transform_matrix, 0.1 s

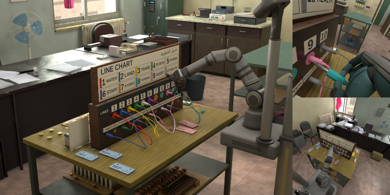R 566 37 182, 50 -1 -87, -3 -100 0, 2, tips 16 28 90, 15 48 91, 6 37 53. Base. Camera -736 1932 942, 60 -74 -32, -78 -63 -1
matrix: 0.865 -0.032 0.501 0.566 -0.028 -1.000 -0.015 0.037 0.501 -0.001 -0.865 0.182; gripper: 0.002; thumb: 0.016 0.028 0.090; index: 0.015 0.048 0.091; middle: 0.006 0.037 0.053
base: 0.000 0.000 0.000

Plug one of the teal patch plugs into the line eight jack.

matrix: 0.882 -0.019 0.470 0.567 -0.016 -1.000 -0.009 0.042 0.470 0.000 -0.883 0.176; gripper: 0.000; thumb: 0.020 0.053 0.073; index: 0.021 0.024 0.070
